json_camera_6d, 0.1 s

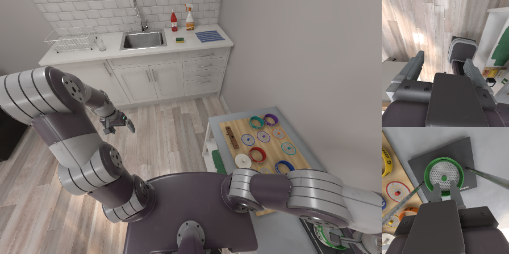R 622 461 535, 21 53 82, 7 83 -56, 24. L -357 19 673, 0 55 83, 100 -5 3, 94. Base. Camera 802, 0 -55 -83
{"right": {"position": [0.622, 0.461, 0.535], "rotation": [0.975, -0.172, -0.142, 0.066, 0.828, -0.557], "gripper": 0.024}, "left": {"position": [-0.357, 0.019, 0.673], "rotation": [-0.061, -0.831, 0.554, 0.998, -0.050, 0.034], "gripper": 0.094}, "base": [0.000, 0.000, 0.000]}

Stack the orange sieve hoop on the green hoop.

{"right": {"position": [0.577, 0.458, 0.536], "rotation": [0.974, -0.189, -0.128, 0.083, 0.817, -0.570], "gripper": 0.024}, "left": {"position": [-0.357, 0.019, 0.673], "rotation": [-0.061, -0.831, 0.554, 0.998, -0.051, 0.033], "gripper": 0.094}, "base": [0.000, 0.000, 0.000]}
